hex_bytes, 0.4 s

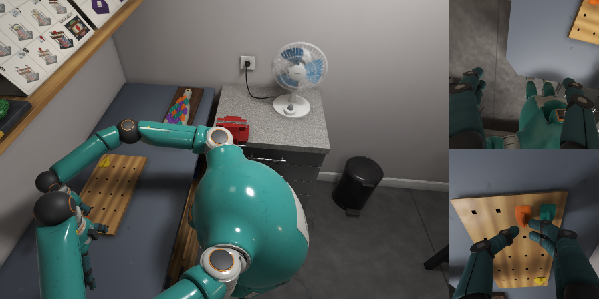R -570 933 553, 0 99 11, -99 -1 14, 14, tips 0 -16 146, 12 15 147, -12 15 147. L -353 719 298, 0 100 0, -2 0 100, 126, tips 0 75 145, 12 -74 147, -12 -74 147. Base. Camera 1002, -1 73 69, 100 2 0

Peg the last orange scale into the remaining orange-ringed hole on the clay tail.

8207EC90C800800800E1E800800800800800800800800800800800800800800800000800800800800800800800800800800800800
